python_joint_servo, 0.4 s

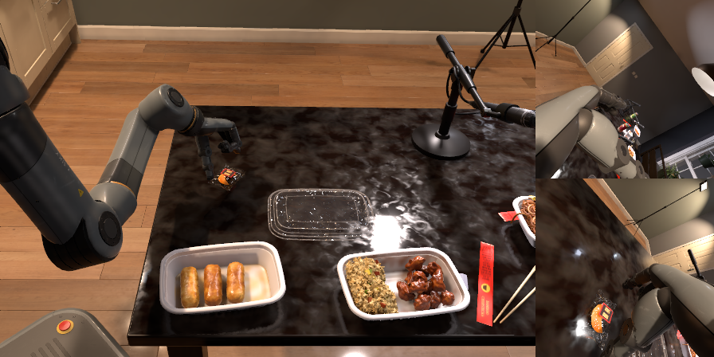R joints 6 25 -39 103 -18 -69 33, 535 -177 61, 11 -38 -92, 98 17 5, 68, tips 17 -12 122, 29 102 125, 6 44 75, -13 40 67. L joints 43 48 -4 92 -76 54 -121, 596 107 625, -7 -100 -1, -99 7 10, 96, tips 17 13 122, 29 -106 124, 6 -107 125, -18 -107 121. Torso joints 707. Camera -63 -870 763, 56 53 -64, 70 -72 2
right.servo_j([0.098, 0.429, -0.689, 1.798, -0.322, -1.208, 0.579])
right.gripper.move(0.068)
right.move_thumb(0.017, -0.012, 0.122)
right.move_index(0.029, 0.102, 0.125)
right.move_middle(0.006, 0.044, 0.075)
right.move_ring(-0.013, 0.040, 0.067)
left.servo_j([0.758, 0.842, -0.072, 1.601, -1.325, 0.948, -2.104])
left.gripper.move(0.096)
left.move_thumb(0.017, 0.013, 0.122)
left.move_index(0.029, -0.106, 0.124)
left.move_middle(0.006, -0.107, 0.125)
left.move_ring(-0.018, -0.107, 0.121)
torso.move(0.707)

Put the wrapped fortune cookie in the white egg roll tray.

right.servo_j([0.094, 0.429, -0.691, 1.787, -0.328, -1.192, 0.586])
right.gripper.move(0.069)
right.move_thumb(0.017, -0.013, 0.122)
right.move_index(0.029, 0.106, 0.123)
